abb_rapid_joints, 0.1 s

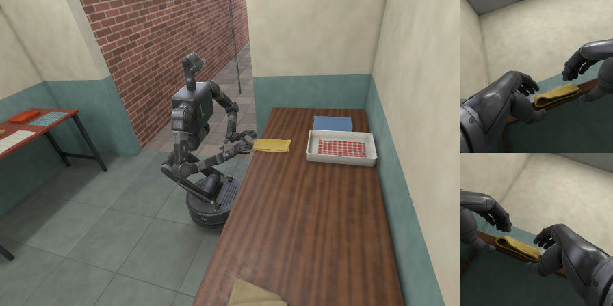R joints 6 36 -63 107 -108 -53 133, 384 -55 -4, 86 40 -32, 35 0 94, 47, tips 15 16 125, 21 78 125, 4 78 125, -13 79 122, -28 81 109. L joints 22 37 -84 107 -96 -67 127, 385 42 0, 86 -39 -31, -34 0 -94, 47, tips 15 -16 124, 21 -78 125, 4 -78 125, -12 -79 122, -27 -80 110. Torso joints 251. Base. Camera 829 -1388 986, -33 74 -58, 94 31 -13
T_ROB_R: MoveAbsJ [6.4,36.1,-63.1,107.2,-108.0,-53.2,132.9], vmax, fine, tool0;
T_ROB_R: g_MoveTo 47.3;
T_ROB_R: Set_thumb [15.0,15.7,124.6];
T_ROB_R: Set_index [20.8,78.0,125.5];
T_ROB_R: Set_middle [4.2,77.9,125.2];
T_ROB_R: Set_ring [-12.6,78.8,122.0];
T_ROB_R: Set_little [-27.7,80.5,109.3];
T_ROB_L: MoveAbsJ [22.2,37.5,-83.5,106.8,-96.4,-67.5,127.0], vmax, fine, tool0;
T_ROB_L: g_MoveTo 47.0;
T_ROB_L: Set_thumb [15.0,-15.7,124.1];
T_ROB_L: Set_index [20.9,-77.6,125.2];
T_ROB_L: Set_middle [4.0,-77.9,125.2];
T_ROB_L: Set_ring [-12.5,-78.7,121.7];
T_ROB_L: Set_little [-27.2,-80.4,109.5];
Set_torso [250.7];
Set_base [0.0,0.0,0.0];

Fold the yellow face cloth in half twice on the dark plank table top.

T_ROB_R: MoveAbsJ [7.3,35.8,-63.1,106.1,-108.3,-53.2,133.8], vmax, fine, tool0;
T_ROB_R: g_MoveTo 46.9;
T_ROB_R: Set_thumb [15.0,15.9,124.6];
T_ROB_R: Set_index [20.8,78.6,125.4];
T_ROB_R: Set_middle [4.2,77.8,125.2];
T_ROB_R: Set_ring [-12.6,79.4,122.0];
T_ROB_R: Set_little [-27.7,80.4,109.3];
T_ROB_L: MoveAbsJ [22.7,37.3,-83.2,106.0,-96.1,-67.0,127.7], vmax, fine, tool0;
T_ROB_L: g_MoveTo 46.7;
T_ROB_L: Set_thumb [15.5,-15.1,124.1];
T_ROB_L: Set_index [20.9,-77.8,125.1];
T_ROB_L: Set_middle [4.0,-78.7,125.2];
T_ROB_L: Set_ring [-12.5,-79.3,121.7];
T_ROB_L: Set_little [-27.3,-80.7,109.5];
Set_base [0.2,0.0,0.0];
